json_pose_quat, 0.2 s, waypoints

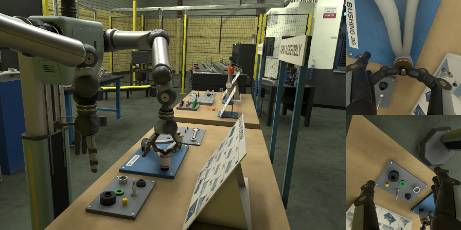R 374 -371 149, -1 0 -100, -71 71 1, 126, tips 0 -75 145, 23 74 147, 0 74 147, -23 74 147. L 531 -80 78, 0 -1 -100, 97 24 0, 14, tips 0 17 128, 23 -77 145, 0 -15 130, -23 -82 144. Base. Camera 856 -1073 499, -28 93 -24, 96 29 3
{"right": {"position": [0.374, -0.371, 0.149], "rotation": [0.003, 0.382, -0.924, -0.003], "gripper": 0.126, "thumb": [0.000, -0.075, 0.145], "index": [0.023, 0.074, 0.147], "middle": [0.000, 0.074, 0.147], "ring": [-0.023, 0.074, 0.147]}, "left": {"position": [0.531, -0.080, 0.078], "rotation": [0.002, 0.616, 0.788, -0.004], "gripper": 0.014, "thumb": [0.000, 0.017, 0.128], "index": [0.023, -0.077, 0.145], "middle": [0.000, -0.015, 0.130], "ring": [-0.023, -0.082, 0.144]}, "base": [0.000, 0.000, 0.000]}

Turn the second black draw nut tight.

{"left": {"position": [0.532, -0.080, 0.078], "rotation": [0.002, 0.780, 0.626, -0.001], "gripper": 0.000, "thumb": [0.000, 0.012, 0.126], "index": [0.023, -0.078, 0.145], "middle": [0.000, -0.005, 0.125], "ring": [-0.023, -0.078, 0.145]}}
